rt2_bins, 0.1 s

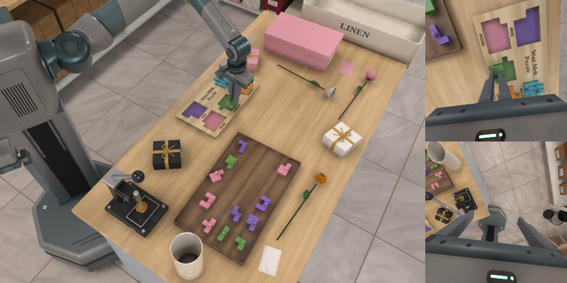R 520 1 402, 0 0 -100, 0 -100 0, 128. L 227 749 61, -1 0 -100, -91 -41 1, 12. Base. Camera 1048 244 1142, -51 25 -82, 45 89 0

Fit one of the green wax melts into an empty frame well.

0 128 128 128 128 128 128 0 128 128 128 128 127 127 242 128 128 128
